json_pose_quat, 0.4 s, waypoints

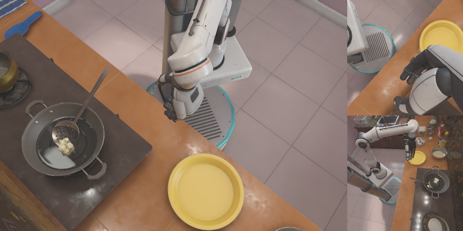R 343 -289 320, -64 -34 -69, 49 50 -71, 44, tips 21 33 176, 30 98 178, 6 99 178, -18 100 173, -39 108 155. Camera 826 -488 1122, -43 21 -88, 32 94 6
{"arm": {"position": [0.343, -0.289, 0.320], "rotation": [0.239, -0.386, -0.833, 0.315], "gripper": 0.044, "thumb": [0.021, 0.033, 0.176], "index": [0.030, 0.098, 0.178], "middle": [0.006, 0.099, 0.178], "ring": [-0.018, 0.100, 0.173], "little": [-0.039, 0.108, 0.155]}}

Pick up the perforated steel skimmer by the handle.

{"arm": {"position": [0.292, -0.379, 0.303], "rotation": [0.327, -0.206, -0.814, 0.434], "thumb": [0.021, 0.034, 0.176], "index": [0.030, 0.100, 0.178], "middle": [0.006, 0.098, 0.178], "little": [-0.039, 0.103, 0.155]}}
